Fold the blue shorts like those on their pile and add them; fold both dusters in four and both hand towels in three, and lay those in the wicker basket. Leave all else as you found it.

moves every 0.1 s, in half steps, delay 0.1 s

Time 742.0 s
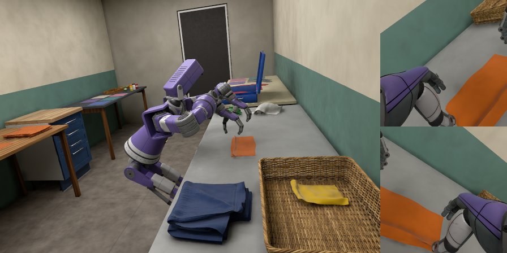C517 R550621607500600501595500468060t515510624i521584625m504584625r487585622e489587548 L572621661499600499409500542060t515491624i521416625m504416625r488415621e540594744

R496498500 B519506500
hold
hold
hold
hold
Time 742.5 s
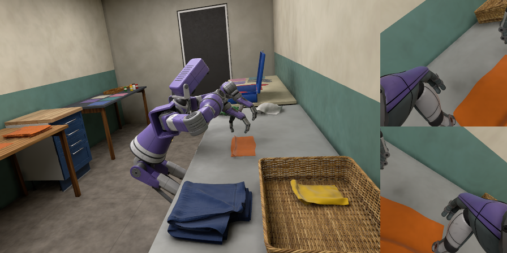C517 R557620608501600501595500468060t515510624i521584625m504584625r487585622e499587550 L578620662499600498409500542060t515491624i521416625m504416625r488415621e550594745

hold
hold
hold
R499500502500502500500 L502500496500502500500
R496500505500504500500 L503500493500506500500
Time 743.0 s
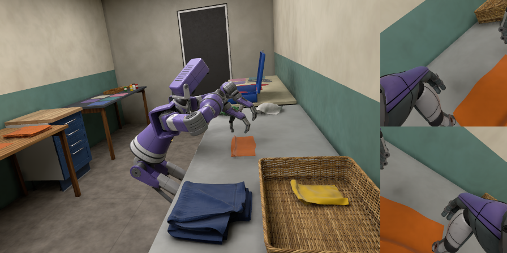C517 R557621608500600501595500468060t515510624i521584625m504584625r487585622e498587549 L579621662499600499409500542060t515491624i521416625m504416625r488415621e550594745

R490500507500508500500 L505500489500512500500
R486500511501514498500 L507502484499518502500
R482502516501518498500 L509502476497524501500
R480504519501522498500 L511502472497528501500
R480504519501522498500e522480519 L512504470497530501500
